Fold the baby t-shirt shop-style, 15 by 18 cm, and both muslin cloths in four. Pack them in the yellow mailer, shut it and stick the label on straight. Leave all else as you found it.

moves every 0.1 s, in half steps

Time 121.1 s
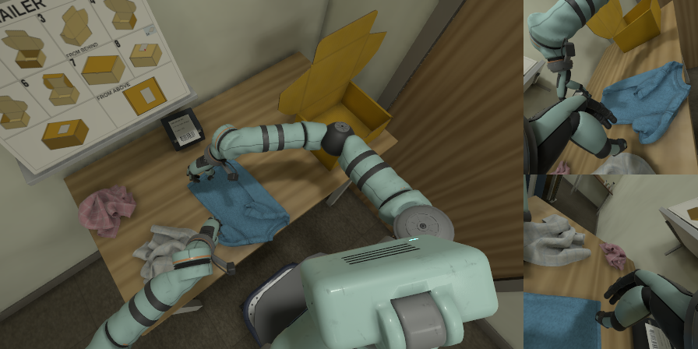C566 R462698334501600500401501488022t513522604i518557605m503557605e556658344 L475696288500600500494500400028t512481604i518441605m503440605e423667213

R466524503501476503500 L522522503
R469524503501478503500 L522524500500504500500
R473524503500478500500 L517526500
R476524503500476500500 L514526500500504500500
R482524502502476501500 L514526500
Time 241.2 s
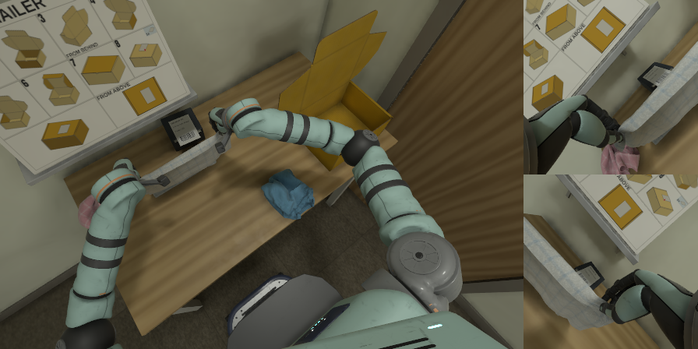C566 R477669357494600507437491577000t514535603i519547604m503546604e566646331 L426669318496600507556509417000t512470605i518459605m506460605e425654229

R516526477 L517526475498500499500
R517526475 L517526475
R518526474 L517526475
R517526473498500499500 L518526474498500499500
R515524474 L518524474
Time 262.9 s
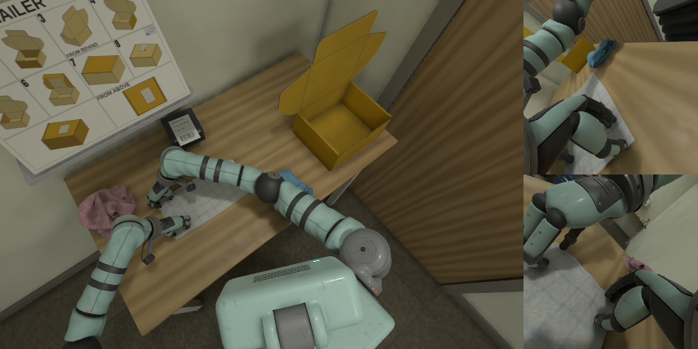C566 R426725324500600500417500445030t512518604i518560605m503561605e514684320 L442725299500600500420500440030t513482604i518439605m503439605e404689217

Rt501500500 L503502499t500497500i500501500
Lt501492499i500504500m500502500
R503502499 Lt501487497i499507499m500503499
Rt501500500 Lm500503500
Ri501502500 L500500500t501494499m500503500
Lt500500501i500501500m500501500
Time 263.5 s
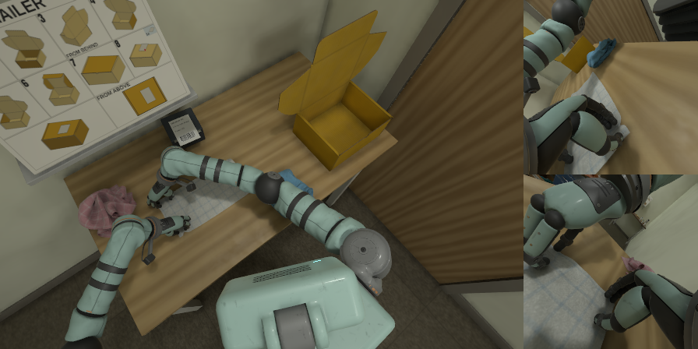C566 R426725324500600500417500445029t513518604i518560606m503560605e514684320 L442726299500600500420500440015t513472602i517445604m503442604e404689217

Rt501500500 Lt500503501
Li501498501m500501501
Ri500501500m500499500 Lt500503501
Rt500505500i500495500m500495500 Lt500497500i500502500m500503500
L503500499t501489497i500508498m500505499
Ri500495500m500495500 Lt502482494i499512496m500507498
Rt500505500i500494500m500495500 Lm500507498
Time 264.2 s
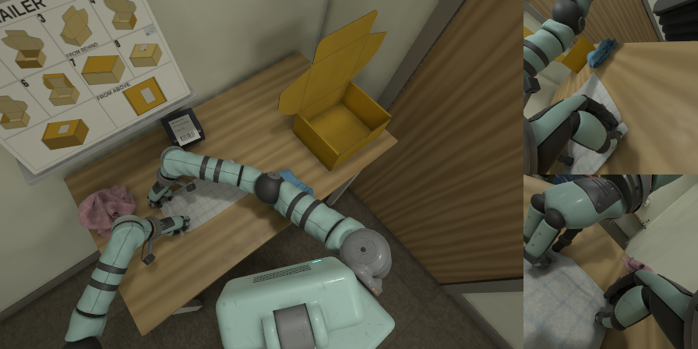C566 R425725324500600500417500445023t513521604i518557606m504557605e514684320 L442726299500600500420500440010t513469602i518449604m503445604e404689217

R506500499i500494500m500495500 Lt501489496i500507498m500506498
Rt500505500i500494500m500495500 Lt501490496i500508498m500504499
R504502501t500505500i500493500m500495500 L503502499
Rt500505500i500493500m500494500 Lt501489495i499509497m500504499
Rt500505500i499492499m500494500 L500500500t502488496
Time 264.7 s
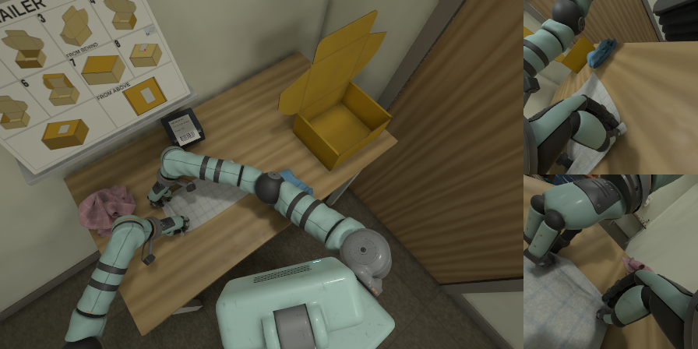C566 R426725324500600500417500445012t513526605i518551606m504550606e514684320 L442726299500600500420500440001t513464601i518451604m503450603e404689217

Rt500506500i499491499m500494500 Li500509497m501504499
Rt500506500i500492499m500494500 Li500510497m501504499
Rt500507499i500492498m500494499 Lt502488495m501505499
Rt500508499i500496499m500494499 Lt502487494i499511496
Rt500509498i499493498m500498499 Li499512496m500506498
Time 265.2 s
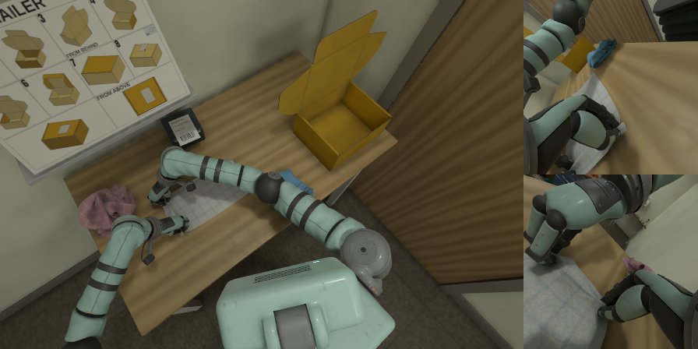C566 R426725324500600500417500445000t513530605i518544606m503541605e514684320 L442725299500600500420500440000t513464602i518451604m504451604e404689217

Rt501516494i498488495m500496497
Rt503524490i497482492m501493496
Rt503525489i498482492m501492496 Lt502486494
R503500499 Li500512495m500506498
hold
Lt502485494
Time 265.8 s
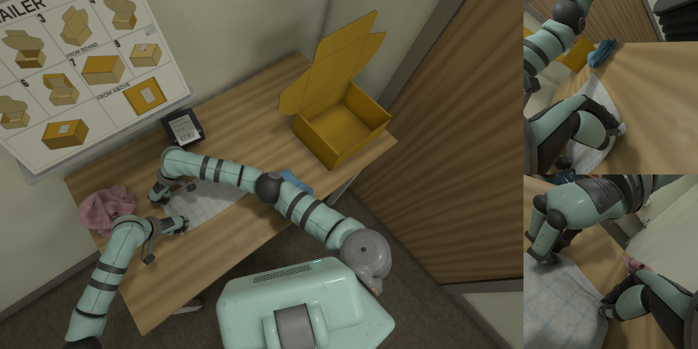C566 R426725324500600500417500445000t513532605i517542605m505541605e514684320 L442725299500600500420500440000t513464602i518451605m504452605e404689217

hold
hold
R503502499 Li499513495m500506497
Lt502485493
L503500499
Lt502484493m500507497
L501502498
R503500499
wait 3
R504496501499500502500 L502496501
R506488502 L505488503499500502500
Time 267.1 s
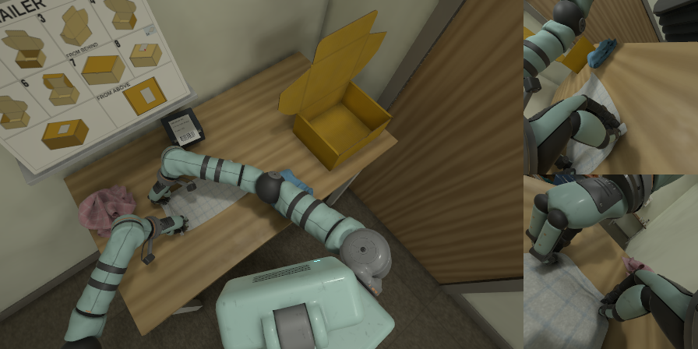C566 R426725324500600500417500445000t513532605i517542605m505541605e514684320 L442725299500600500420500440000t513464603i518451605m503452605e404689217

R508478503499500502500 L508480503
R510470502498500503500 L510472502498500503500
R512470504498500503500 L510468502
R512470504498500503500 L511470505498500503500
R510470502498500503500 L511470505
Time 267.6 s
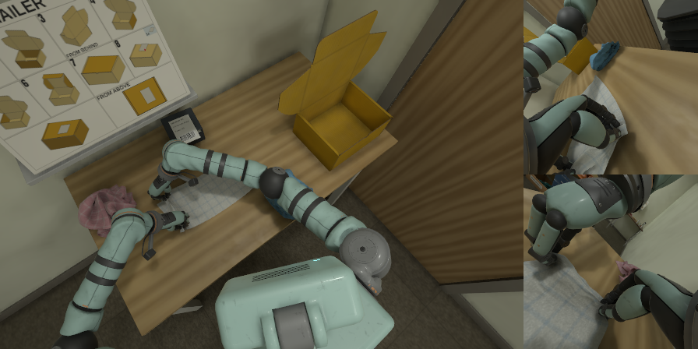C566 R428718325497600498417497445000t513532605i517542605m505541605e517683323 L444718301497600498420496440000t513464603i518451605m503452605e403684221

R511472505498500503500 L509470504498502503500
R509476501 L508476503
R507482500499500502500 L506482502
L504490501
L503494499
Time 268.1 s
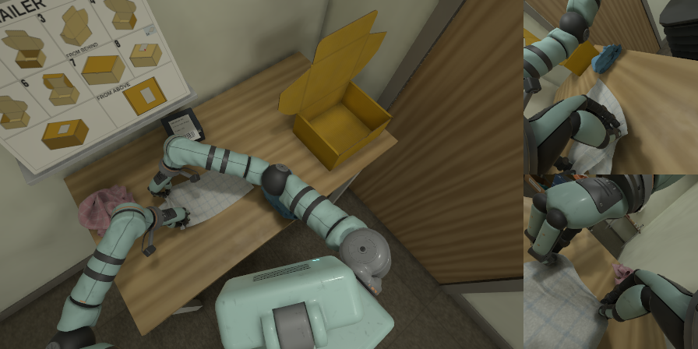C566 R429714326496600497417495445000t513532605i517542605m505541605e519682325 L445714302496600497420495441000t513464603i518451605m503452605e403681223

R503496499
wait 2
R504498498
R506496499 L503496499
R509490501 L508490503499500502500
R514480505 L513482506
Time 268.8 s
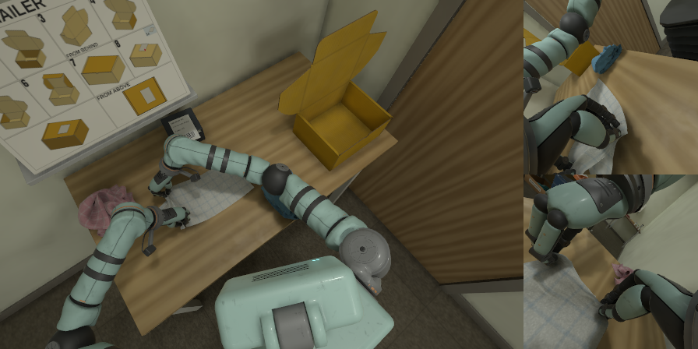C566 R429713326496600497417495445000t513532605i517542605m505541605e519682326 L445713302496600497420495441000t513464603i518451605m503452605e403680224

R520472509 L520472509499498504500
R524468512 L525466513499498504500
R527466514 L527468514498500503500
R527468517 L527470514498500503500
R527474517 L527474517498500503500
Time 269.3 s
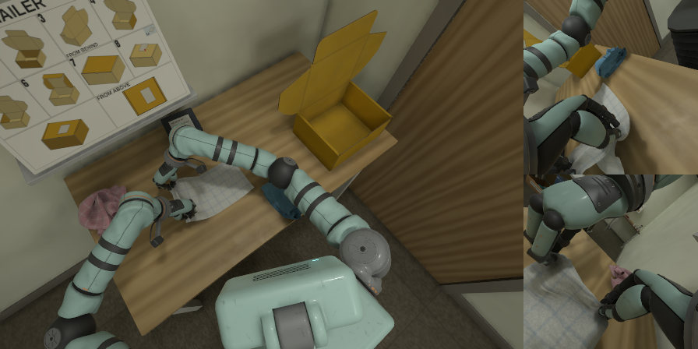C566 R434706330496600497417495445000t513532605i517542605m505541605e524679330 L450706305493600495420491440000t513464603i518451605m503453605e405674231

R529478515 L529478518498500503500
R530480516 L533480518498500503500
R532482517501500498500 L533482518498500503500
R532484520 L534482521498500503500
R532484520 L534484521499500504500i498514494
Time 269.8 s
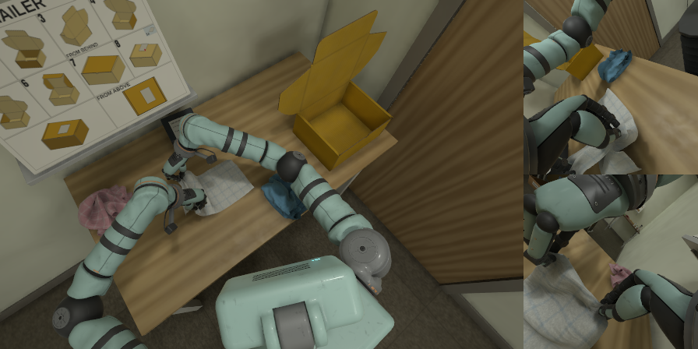C566 R443701336496600497417495445000t513532605i517542605m505541605e530678334 L459701312489599492421487441000t513464603i518451605m503453605e410669241

R534486521 L534486521499500504500
R535488520501500498500 L536488522498500503500
R533490518 L537490521498500503500
R533492518 L535492520498500503500
R532496520501500498500 L534496521498500503500
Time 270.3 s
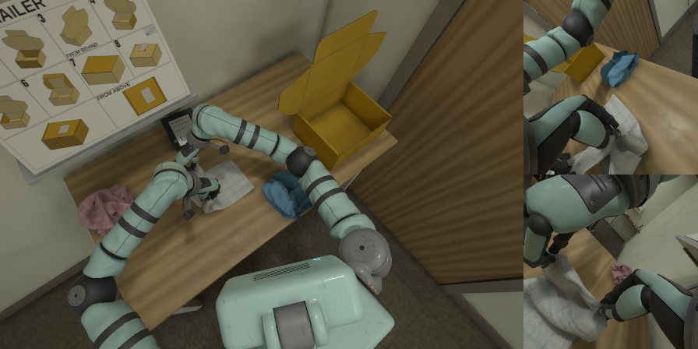C566 R451698341497600498417496445000t513532605i517542605m505541605e537678338 L468699318486598490421483441000t512464603i516451605m503453605e417665251

R532502520 L534502521499500504500
R532506520501500498500 L534506521499500504500
R533510518 L535510520498500503500
R533514518502500497500 L533514518498500503500
R531514519 L532516520499500504500
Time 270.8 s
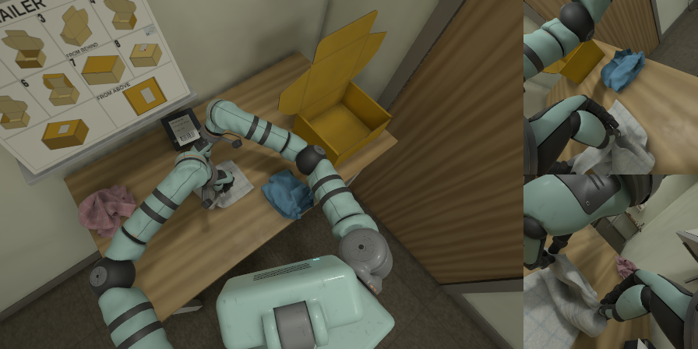C566 R460701348498600499417498445000t513532605i517542605m505541605e544679340 L478701325482597487422478442000t512464603i516451605m503453605e426665259

R529516518 L531518519499498504500
R527520514501500498500 L529518518498498503500
R525520513 L526518515498500503500
R521520512501500498500 L522520513499500504500
R519522511 L521524512499500504500
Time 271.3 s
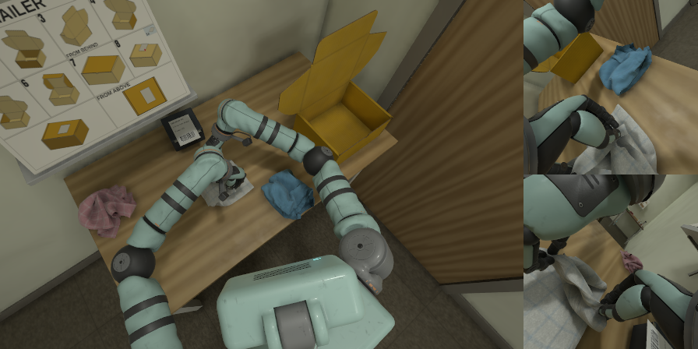C566 R467707354499600500417499445000t513532605i517542605m505541605e550682340 L485707330478596484423473442000t512464603i516451605m503453605e435666265

R518524510 L519526511
R516528509 L518530510499500502500
R515532506 L516532509498500503500
R514534505 L516534509
R511534505 L514534507501500503500
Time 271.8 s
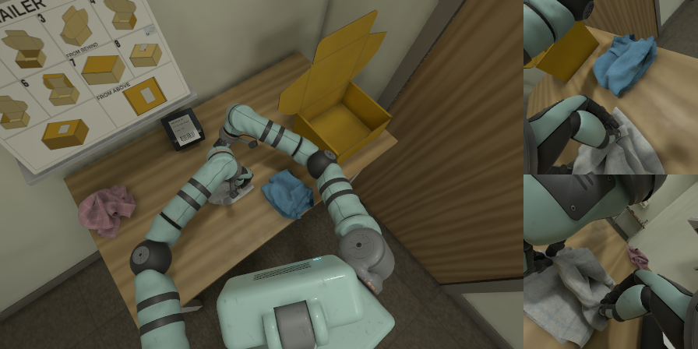C566 R472715356500600500417500445000t513532605i517542605m505541605e554687340 L489716334476595482424470443000t512464603i516451605m503453604e443670268

R508528503 L510528502501500503500
R506518499 L504518501
R504506498 L503508499500500500500
R501500498
hold
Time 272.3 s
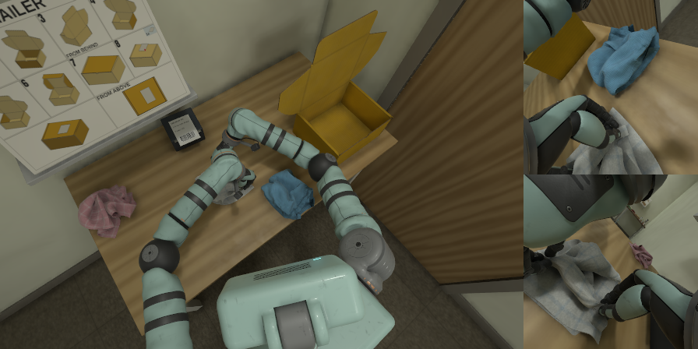C566 R473722358500600500417500445000t513532605i517542605m505541605e554690339 L491722335475595481424469443000t512464603i516451605m503453604e446673269

hold
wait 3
R498496496 L498496496
L496496495
R498496496 L499496494
hold
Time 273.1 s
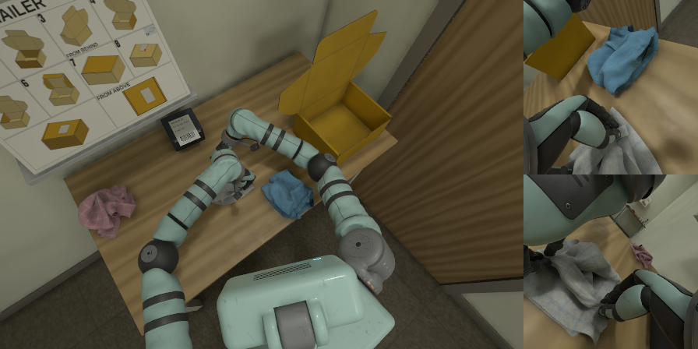C566 R473722358500600500417500445000t513532605i517542605m505541605e554689339 L491722335475595482424469443000t512464603i516451605m503453604e446673269

hold
R504498498501500498500t503524490i499484493m499493496 L501498498501500498500t503484493i501513495
R506498499502500497500t502513494i500494497m499500498 L502498501503500495500t502494497i501506497m500500499
R504500501503500495500t500495499i501511501m498513500 L502498501505500493500t501510501i501493500m500490501
R503500499t500484499i500520501m499522500 L502498501503500495500t500520502i500485501m500484501
R501498498501498498500t501482499i500523499m499522500 L501498498502500497500t500523502i500483501m500484501
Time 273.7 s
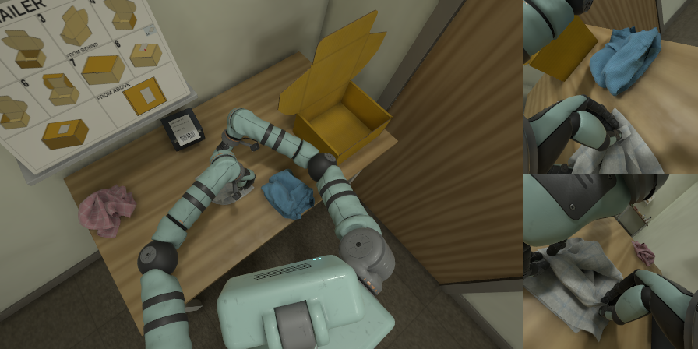C566 R474722358502600502417503445002t512531604i518545606m504546605e554689339 L492722336478596484423473442005t513467603i518450604m503448605e445674268

R501496498m500514500 Lt500516501i500489500m500490500
Rt500493500i500507499 Lt500507500m500496500
Li500499500
hold
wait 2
R504496501502500497500 L504496501501500498500
